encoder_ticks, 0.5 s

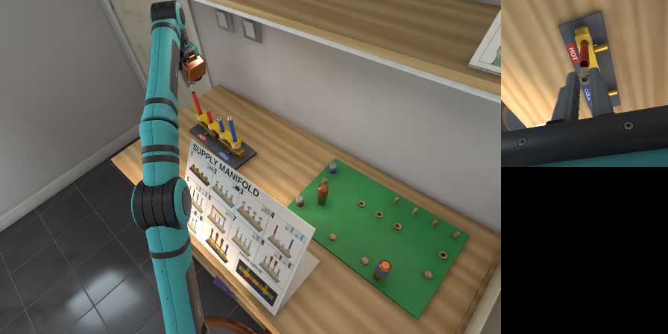R joints -51 32 41 0 106 143, 609 681 238, 0 0 -100, 100 -4 0, 14. Base. Camera 269 -177 833, 32 54 -78, 76 -64 -13
1466,2417,2514,2047,3257,3680,14,0,0,2048

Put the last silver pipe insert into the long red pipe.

1466,2414,2537,2052,3242,3681,8,0,0,2048
